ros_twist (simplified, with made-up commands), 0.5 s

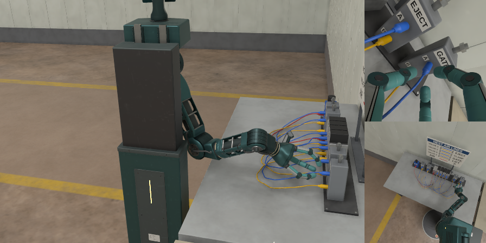R -16 -569 113, 0 -91 -41, -87 -20 46, 32, tips 0 -24 153, 21 12 153, -21 12 153. Base. Camera -1352 -496 874, 87 27 -40, 28 -96 -4

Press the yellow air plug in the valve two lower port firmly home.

twist: {linear: {x: 0.001, y: 0.101, z: 0.143}, angular: {x: 0.00, y: 0.00, z: 0.00}}
gripper: {position: 0.057}
thumb: {thumb_x: 0.000, thumb_y: -0.028, thumb_z: 0.000}
index: {index_x: 0.022, index_y: 0.012, index_z: -0.001}
middle: {middle_x: -0.024, middle_y: 0.013, middle_z: 0.000}
cmd_vel: {linear: {x: 0.000, y: 0.000}, angular: {z: 0.000}}
